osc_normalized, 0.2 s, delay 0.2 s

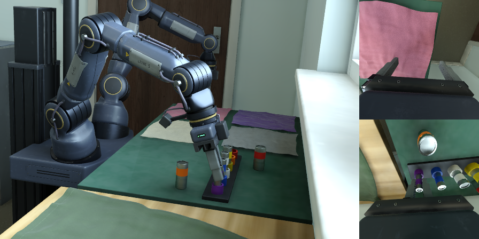R 570 -496 837, 34 0 -94, 1 100 1, 16. L 391 371 830, 0 0 -100, 0 100 0, 110. Base. Camera 678 -1469 1206, -20 95 -25, 97 22 6

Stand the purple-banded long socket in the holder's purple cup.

[0.000, 0.000, 0.000, 0.000, 0.000, 0.000, 0.45, 0.000, 0.000, 0.000, 0.000, 0.000, 0.000, -1.00, 0.000, 0.000, 0.000]
